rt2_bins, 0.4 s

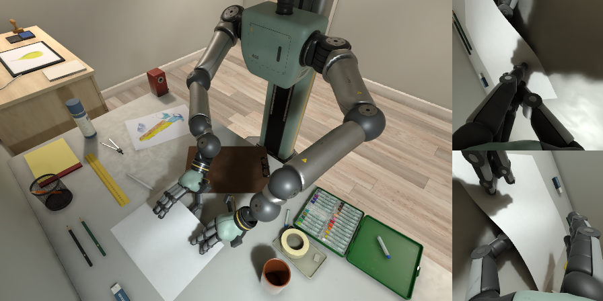R 772 193 32, 77 23 -60, 64 -40 66, 82, tips 0 -20 140, 23 74 147, 0 80 145, -23 74 146. L 768 314 15, 50 -41 -76, -59 48 -65, 0, tips 0 -25 141, 23 -9 156, 0 -38 158, -23 -9 156. Camera 941 553 722, -49 -48 -73, -70 72 0

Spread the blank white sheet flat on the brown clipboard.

0 132 136 135 51 112 168 79 128 127 129 128 128 128 128 128 128 128 128 128 128 128 142 128 128 128 255 128 128 128 128 127 128 128 128 128 128 128 128
